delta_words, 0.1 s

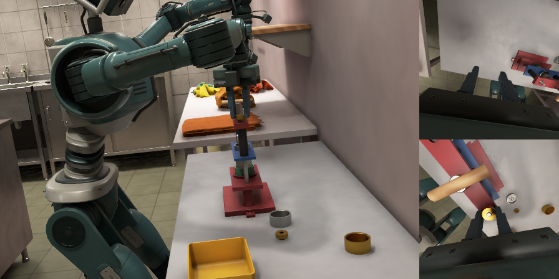R 55 229 1259, 0 100 -1, 93 0 -36, 26. L 105 130 1627, 0 100 0, 1 0 -100, 42. Base. Camera 496, -2 22 97, 99 11 0

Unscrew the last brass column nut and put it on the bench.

R right 1 up 5 away 2 tipaway 0 close 26 L left 1 tipaway 0 B500500500
